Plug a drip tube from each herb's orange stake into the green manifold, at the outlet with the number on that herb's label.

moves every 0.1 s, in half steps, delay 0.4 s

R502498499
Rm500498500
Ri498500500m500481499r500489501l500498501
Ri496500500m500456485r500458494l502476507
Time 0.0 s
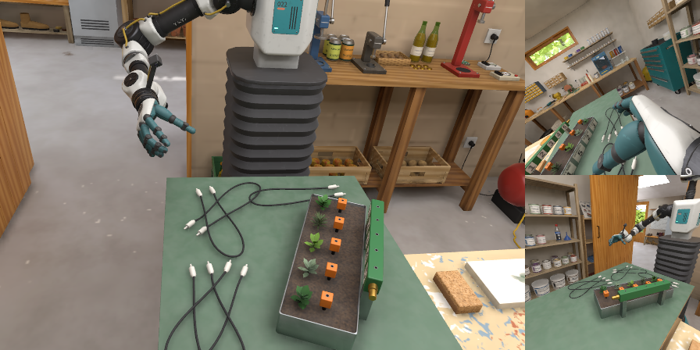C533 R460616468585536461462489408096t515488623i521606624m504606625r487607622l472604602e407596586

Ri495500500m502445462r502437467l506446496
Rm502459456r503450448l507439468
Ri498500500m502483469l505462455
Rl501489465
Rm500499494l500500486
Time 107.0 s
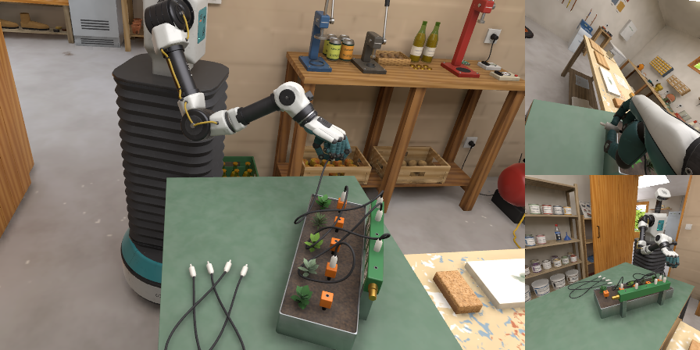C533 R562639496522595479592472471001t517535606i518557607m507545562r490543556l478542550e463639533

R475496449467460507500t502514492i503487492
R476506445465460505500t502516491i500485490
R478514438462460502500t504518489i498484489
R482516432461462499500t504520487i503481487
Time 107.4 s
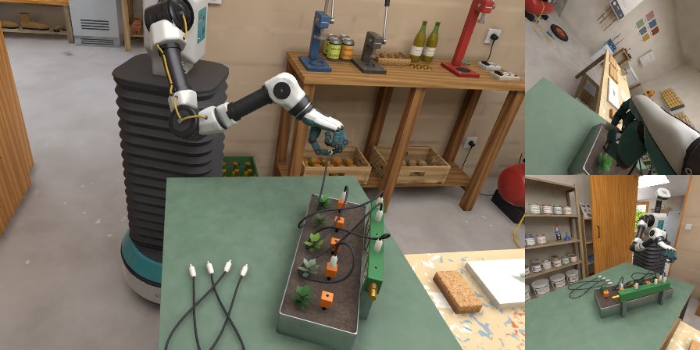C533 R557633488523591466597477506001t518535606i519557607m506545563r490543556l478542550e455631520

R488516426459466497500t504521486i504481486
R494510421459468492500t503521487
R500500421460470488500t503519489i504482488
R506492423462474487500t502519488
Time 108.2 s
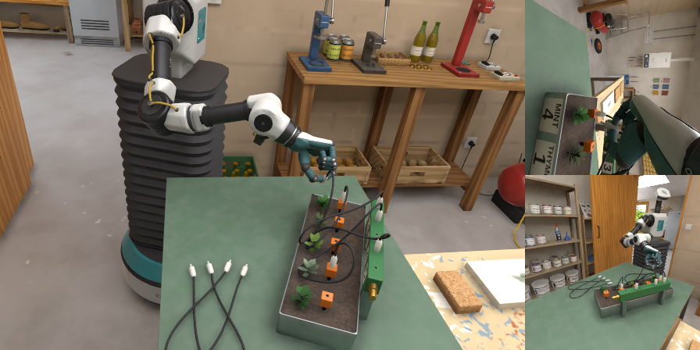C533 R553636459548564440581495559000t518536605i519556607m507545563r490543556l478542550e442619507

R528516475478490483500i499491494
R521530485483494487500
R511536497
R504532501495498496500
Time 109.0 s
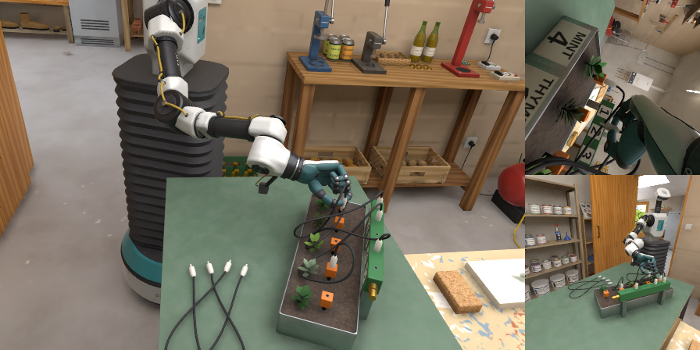C533 R562639443567533434570500571001t518535606i519557607m507545562r490543555l478542550e453619510

Rt503519489i504482488
Rt503521487i504480486
Rt503522486i504479485
hold
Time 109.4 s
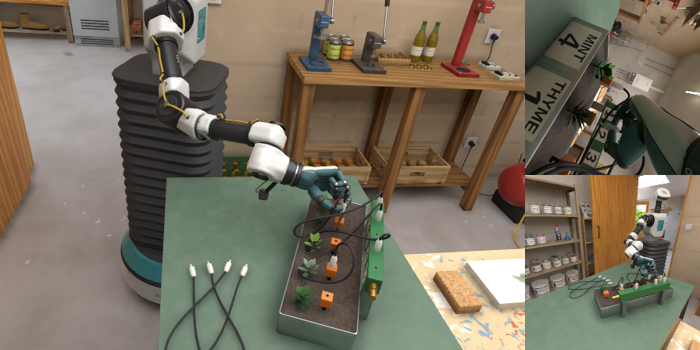C533 R562641443568533434570500572001t517535606i519557608m507545563r490543556l478542550e453619510

R496496505
hold
hold
hold
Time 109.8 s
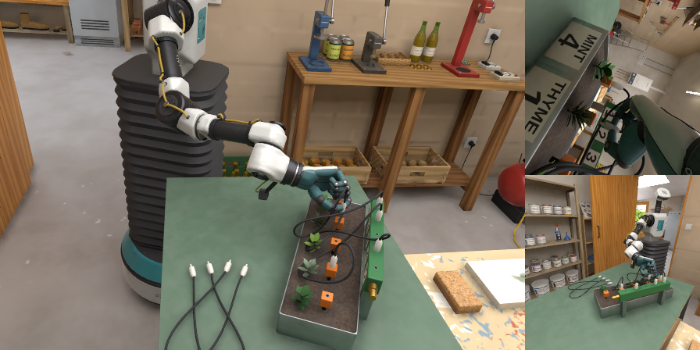C533 R562641443568533434570500572000t517536606i519556608m507545563r490543556l478542550e454619510

R497484503
R497472503
R497462503
R499462504t503518489i504482488r500500499
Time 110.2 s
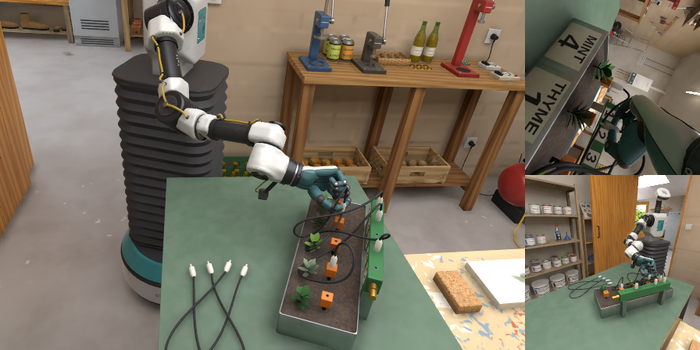C533 R562641443568533434570500572000t517536606i519556608m507545563r490543556l478542550e453619510

R499470504t502514493i503486492m500500498
R499478504t502510495i502489494m500500499
hold
hold
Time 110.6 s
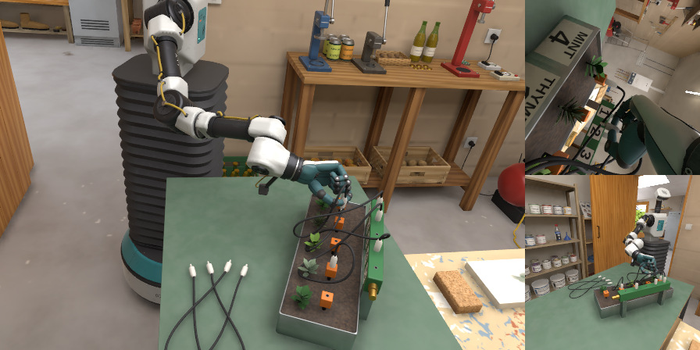C533 R562636443568533434570501572000t517536606i519556608m507545563r490543556l478542550e452618509

hold
R488496507
R478500510
R474508509
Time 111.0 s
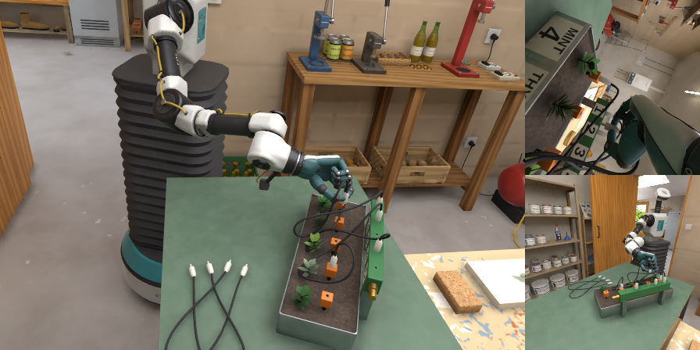C533 R562634443568533434570500572001t518535606i518557608m507545562r490543555l478542550e452617508

R481518509
R488526505
R496528505
R501522502
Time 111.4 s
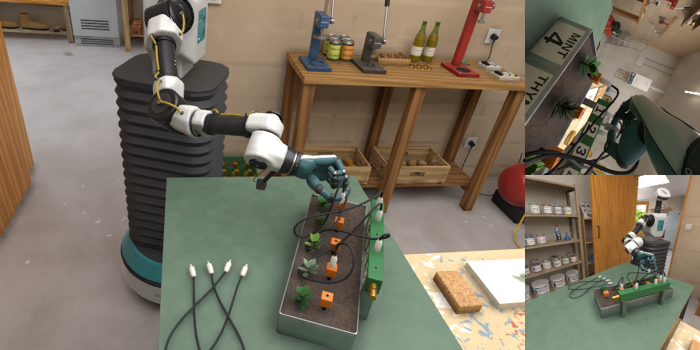C533 R559635444568533434570501572001t518535606i519556608m507545562r490543555l478542550e447618507

R506514502
R510506501
R515502500
R517496499
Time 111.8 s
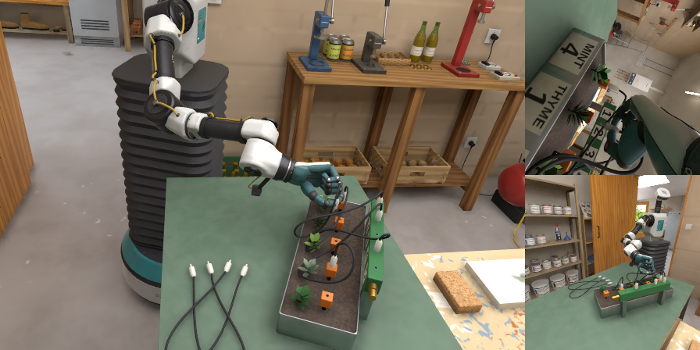C533 R558641444568533434570500572001t518535606i519556608m507545562r490543555l478542550e447619508

R515496500
R508496502
R501494502
hold
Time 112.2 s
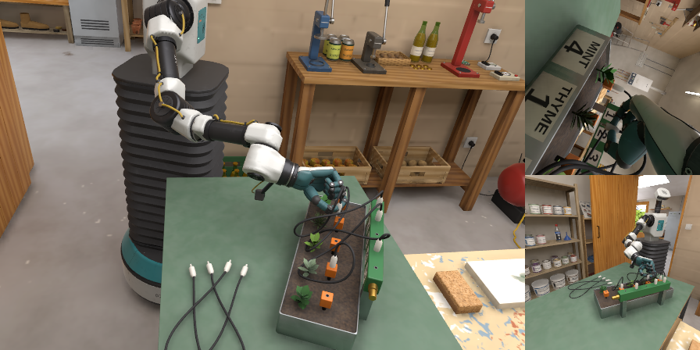C533 R561642444568533434570501572001t518535606i519556608m507545562r490543555l478542550e452619510

hold
hold
R499500504500500492500
R499504502499500487500
R498508501499502489500
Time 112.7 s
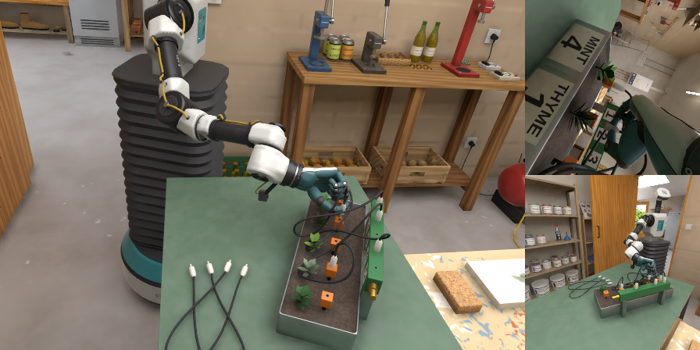C533 R562642443568533434570501572001t518535606i519556608m507545562r490543555l478542550e454619510

R498508501
R499508504501500496500
R499506504503500497500
R497510503506500495500t502513493i503487492m500500501
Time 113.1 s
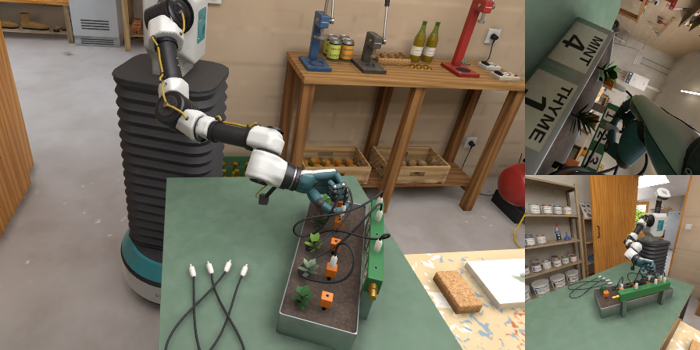C533 R563643443569529434570497572001t518535606i519556608m507545562r490543555l478542550e453619510

R498512501506500495500t502515492i503485491
Rt503517490i504483489
R499506502t504519488i504481487
R499504504502500501500t505521487i505480486
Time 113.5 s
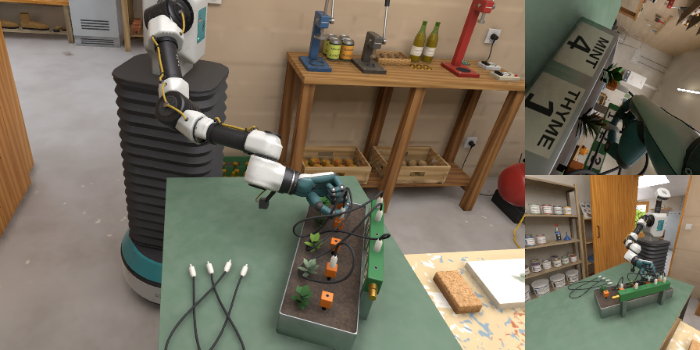C533 R563645443570528434570493571001t516535606i518557608m507545562r490543555l478542550e453620510

Rt505522486i505479485
hold
hold
R499510504501500496500
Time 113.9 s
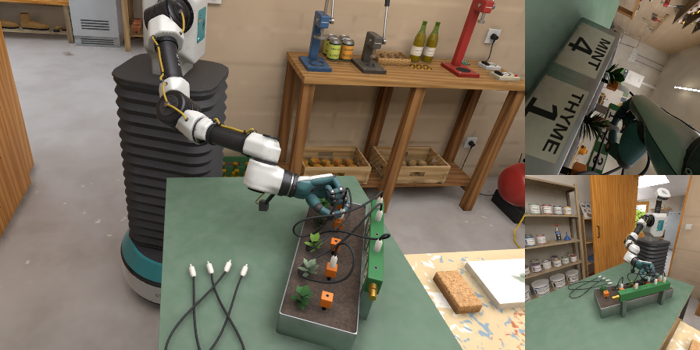C533 R563646443570528435570491571000t516536606i519557608m507545562r490543555l478542550e454619510

R497516503504500495500
R501518504504500499500
R505522506503500505500
R504526507500500500500
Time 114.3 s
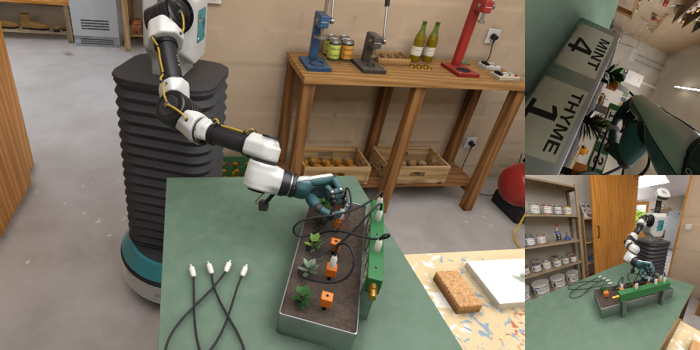C533 R562646443571527435569490571000t516536606i518557608m507545562r490543555l478542550e454619510

R499528510498500493500
R496528505503500490500
R495520503507500492500
R497520503506500500500
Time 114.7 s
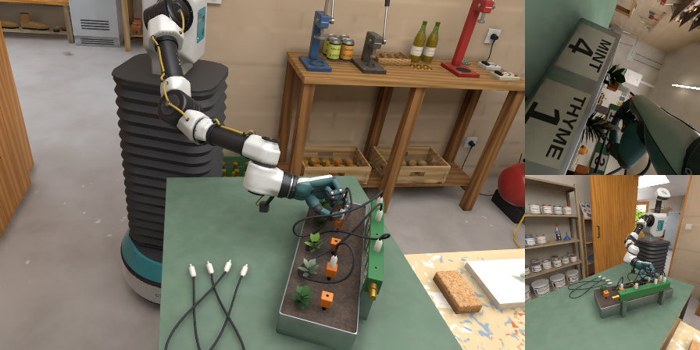C533 R563647443571527435569488571000t514536605i518557608m507545562r490543555l478542550e455619510

R501518504503500505500
R501518504500500506500
hold
hold
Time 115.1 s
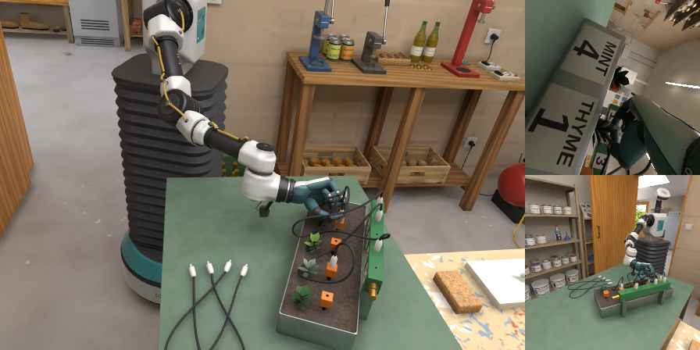C533 R562648443572524435569483571000t513536605i518557608m507545562r490543555l478542550e455619510

R501510504493500508500
R501504504488500513500
R501498504487500515500
R501494504488500511500
